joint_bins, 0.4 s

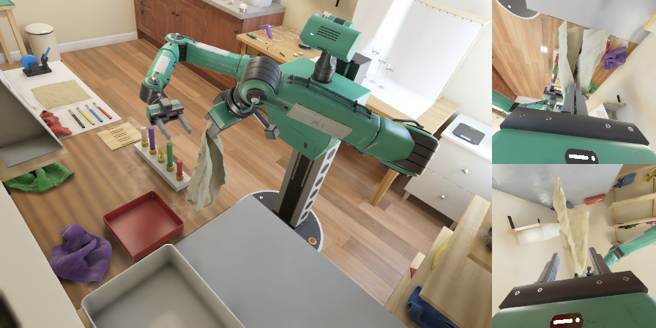R joints 99 61 -98 106 -11 37 -78, 593 -141 1131, 15 97 -17, -99 16 1, 60. L joints 125 28 -98 75 134 -81 146, 630 61 1278, 5 -50 -86, 100 10 1, 2. Torso joints 584. Base. Camera 1036 499 1727, -58 -46 -67, -71 69 14

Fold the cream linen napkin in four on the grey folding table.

128 128 128 128 128 128 128 138 127 127 129 126 128 125 123 0 128 128 128 128
